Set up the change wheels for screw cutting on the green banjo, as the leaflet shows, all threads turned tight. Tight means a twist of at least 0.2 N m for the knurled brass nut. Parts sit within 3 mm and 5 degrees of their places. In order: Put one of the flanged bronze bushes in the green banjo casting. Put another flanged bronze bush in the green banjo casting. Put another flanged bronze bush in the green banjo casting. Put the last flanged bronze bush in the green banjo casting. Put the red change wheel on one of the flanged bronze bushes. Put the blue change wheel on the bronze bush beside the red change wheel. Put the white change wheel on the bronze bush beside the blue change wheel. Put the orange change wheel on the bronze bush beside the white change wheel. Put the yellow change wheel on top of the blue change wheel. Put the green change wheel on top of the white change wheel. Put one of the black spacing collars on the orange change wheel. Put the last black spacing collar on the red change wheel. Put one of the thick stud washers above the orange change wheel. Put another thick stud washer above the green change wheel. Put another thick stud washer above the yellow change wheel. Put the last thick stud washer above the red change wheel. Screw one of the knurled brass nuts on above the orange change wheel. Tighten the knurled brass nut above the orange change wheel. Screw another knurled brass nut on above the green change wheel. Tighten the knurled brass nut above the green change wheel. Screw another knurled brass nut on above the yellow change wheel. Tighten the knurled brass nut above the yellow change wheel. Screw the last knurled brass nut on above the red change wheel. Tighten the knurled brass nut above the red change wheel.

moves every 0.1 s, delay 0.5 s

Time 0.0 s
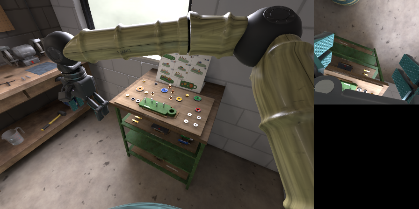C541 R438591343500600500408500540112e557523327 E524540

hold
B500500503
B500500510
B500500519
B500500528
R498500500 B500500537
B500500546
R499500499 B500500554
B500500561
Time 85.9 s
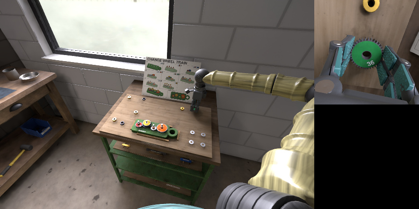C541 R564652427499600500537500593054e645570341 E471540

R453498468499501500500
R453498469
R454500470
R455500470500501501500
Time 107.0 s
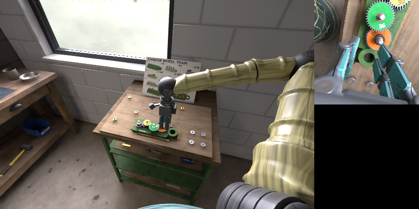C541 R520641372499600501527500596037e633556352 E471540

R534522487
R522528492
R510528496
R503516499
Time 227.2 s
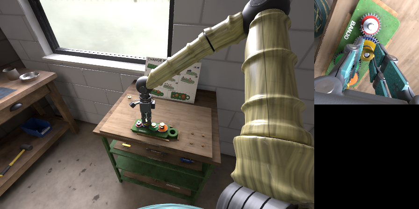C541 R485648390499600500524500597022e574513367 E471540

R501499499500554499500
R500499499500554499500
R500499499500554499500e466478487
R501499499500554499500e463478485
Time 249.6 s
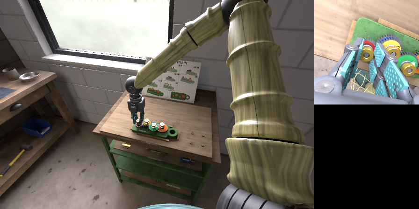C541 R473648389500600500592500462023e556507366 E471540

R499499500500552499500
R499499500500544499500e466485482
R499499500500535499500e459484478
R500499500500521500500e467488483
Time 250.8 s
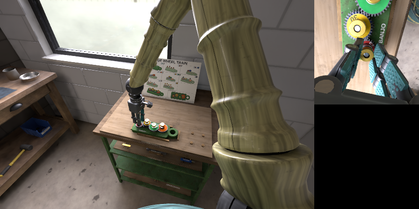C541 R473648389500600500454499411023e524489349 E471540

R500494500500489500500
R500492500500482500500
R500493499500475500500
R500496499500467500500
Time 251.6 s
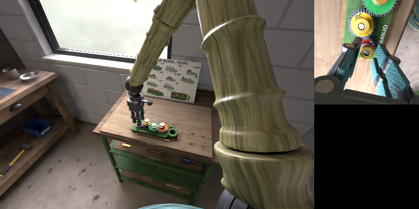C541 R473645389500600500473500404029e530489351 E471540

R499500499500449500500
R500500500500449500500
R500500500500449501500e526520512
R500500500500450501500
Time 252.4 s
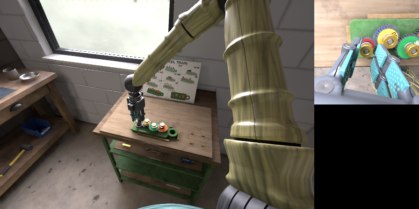C541 R473645389501600500593500463029e557504364 E471540

R500500499500449500500
R499500499500449500500
R499500499500448500500
R500500500500449500500
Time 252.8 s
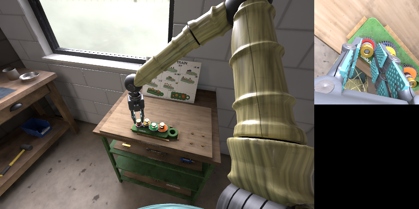C541 R473645389500600500588500548029e566513369 E471540

R500500500499449500500
R500500500499450500500
R500500500500449500500
R500500499500448500500
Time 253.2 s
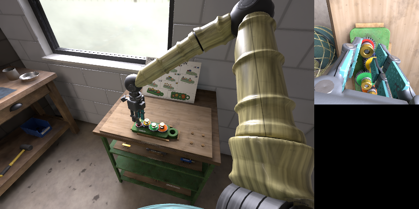C541 R473645389500600500537499593029e572521372 E471540

R500499499500449500500
R499500500500449500500
R499500500500449500500
R500500500500449500500
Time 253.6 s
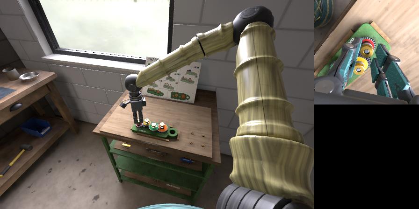C541 R473645389500600500461500592029e576528374 E471540

R500500500500449500500
R500500499500449500500
R500500499500449500500
R500500500500449500500
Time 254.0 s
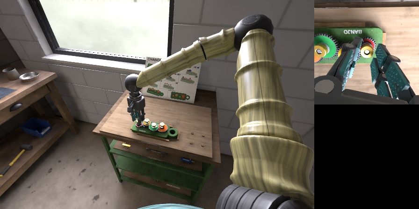C541 R473645389500600500407500537029e579533375 E471540

R500500500500449500500
R500500500500452500500
R499500499500460500500
R499501499500472500500
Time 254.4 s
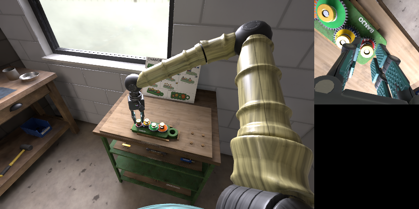C541 R473645389500600500412500452029e582537376 E471540

R500504500500483500500
R500506500500491500500
R500507500
R500506500
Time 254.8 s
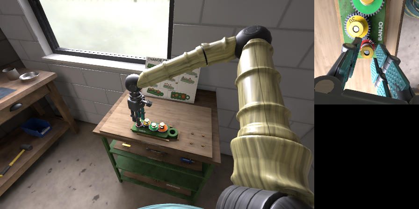C541 R473645389500600500464500407029e583540377 E471540

hold
R499500499
hold
hold
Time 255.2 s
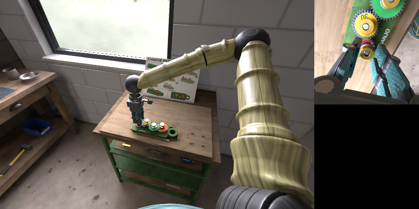C541 R473647389500600500481500402029e583541377 E471540

R500500500500500500471
hold
hold
hold
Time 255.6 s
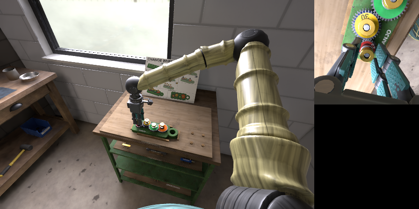C541 R473648389500600500481500402029e582542377 E471540

R500500500500506500500
R500500500500518500500
R499500499500531500500
R499500499500542500500
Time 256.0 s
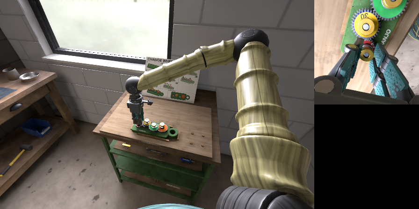C541 R473648389500600500481500402022e583542377 E471540

R500500499500547500500
R500500500500549500500
R500500500500549500500
R500500500500549500500
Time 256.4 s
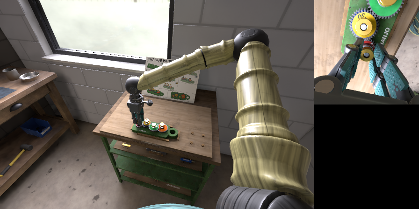C541 R473648389500600500456500410022e582541377 E471540

R500500500500549500500
R500500500500550500500
R500500500500552500500
R500500500500552500500
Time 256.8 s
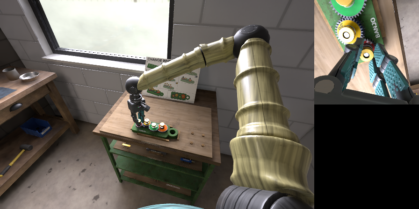C541 R473648389500600500410500456022e580537377 E471540

R500500500500551500500e496493498
R500500500500551500500
R500500500500552500500
R500500499500552500500
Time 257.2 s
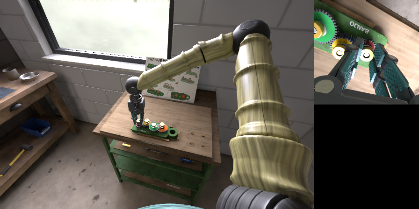C541 R473648389500600500408500540022e578533376 E471540

R500500499500552500500
R500500499500552500500
R500500499500552500500
R500500499500552500500
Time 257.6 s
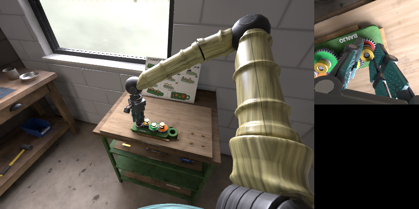C541 R473648389500600500454500589022e575529375 E471540

R500500499500552500500
R500500499500552500500
R500500499500551500500
R500500499500552500500
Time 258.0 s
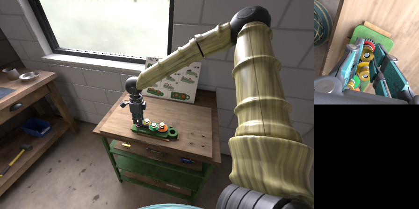C541 R473648389500600500541500591022e571523373 E471540

R500500499500552500500
R500500499499552500500
R500500499499552499500e477479490
R500500499500552499500
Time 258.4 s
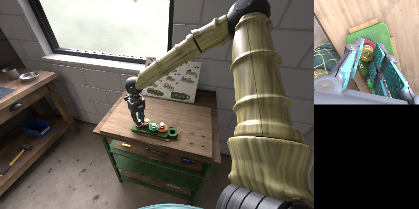C541 R473648389500600500594500535022e566516370 E471540

R500500499500550499500
R500500499500542499500
R500500500500534499500
R500500500500529499500
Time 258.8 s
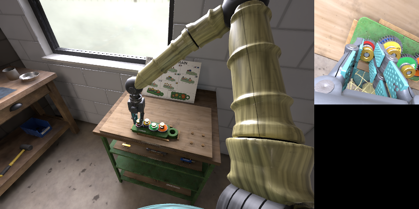C541 R473648389499600500594500466022e558508367 E471540

R500500500500526499500
R500500500500526499500
R500500500500526499500
R500500500500526499500
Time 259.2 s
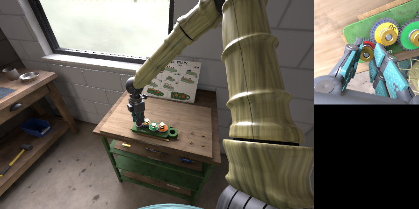C541 R473648389499600500550500414022e548501362 E471540

R500500500500527500500
R500500500500527500500e477489488
R500500500500526499500e470487485
R500500500500522499500e466487483
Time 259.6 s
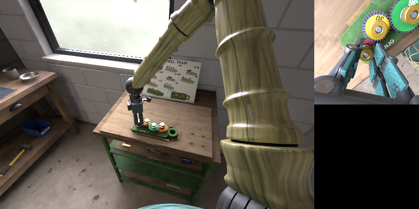C541 R473648389500600500512500401022e541496358 E471540

R500500500500517500500e468489484
hold
R500500500500503499500
hold
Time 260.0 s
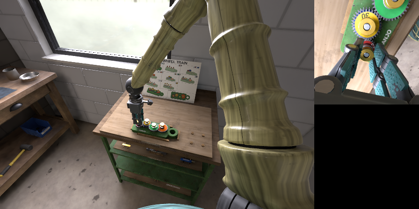C541 R473648389500600500469499405023e532492353 E471540

hold
R500500500500501500510
R500500500501501500507
hold
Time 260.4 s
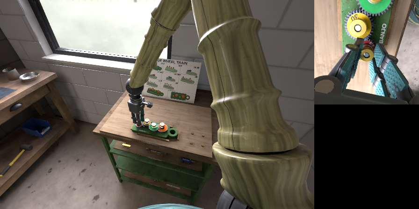C541 R473649389500600499455499410022e524489350 E471540

R500499499
R500496499
R500486500500498500500
R500473500499492500500
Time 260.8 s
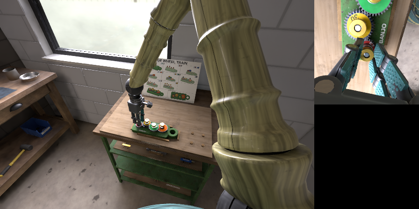C541 R473649389499600500455499411031e523489349 E471540

R500459499500478500500
R500451499500465500500
R500449500500461500500
R500452501500463500500
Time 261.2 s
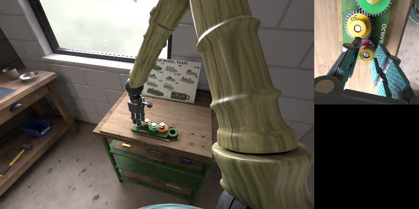C541 R473647389500600500455500411029e525487348 E471540

R499462500499470499500
R499473500499479499500
R499487500500489500500
hold
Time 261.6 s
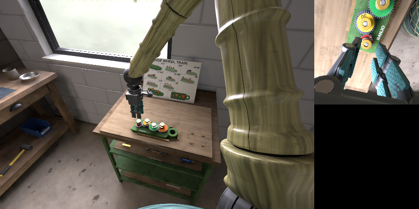C541 R473626389500600500500500400029e544482344 E471540

hold
hold
hold
R500500500500500500540
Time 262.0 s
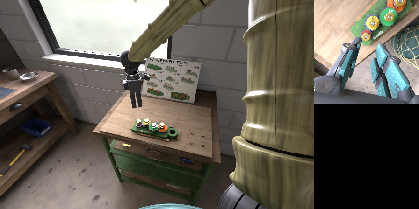C541 R473613389500600500532500405029e556482344 E471540

R500500500500500500540
R500499500500500500540
R500499499500500500540
R500500499500500500540
R499500500500500500529
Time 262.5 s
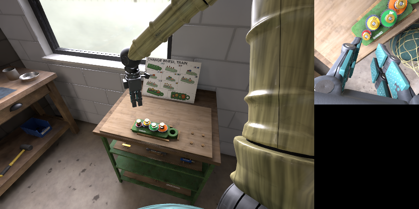C541 R473614389500600500532500405032e556482344 E471540

R499500500
hold
hold
hold
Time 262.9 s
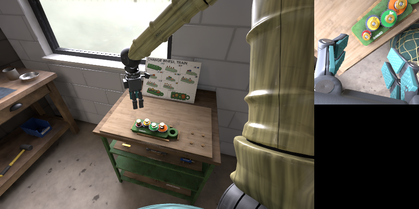C541 R473613389500600500532500405094e557482344 E471540

hold
hold
hold
hold
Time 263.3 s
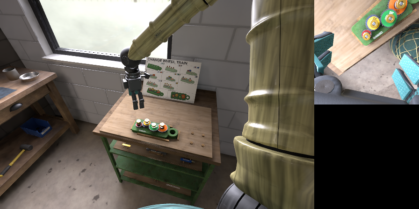C541 R473614389500600500532500405112e556482344 E471540

hold
hold
hold
hold
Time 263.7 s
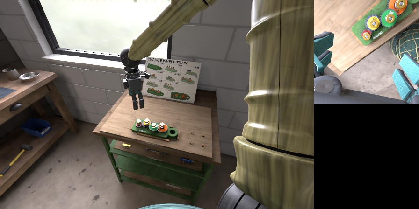C541 R473614389500600500532500405112e556482344 E471540

hold
hold
hold
hold
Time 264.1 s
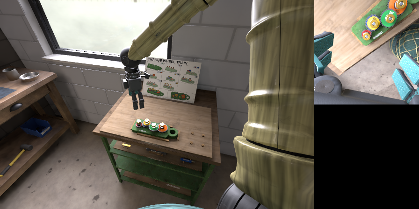C541 R473614389500600500532500405112e556482344 E471540

done
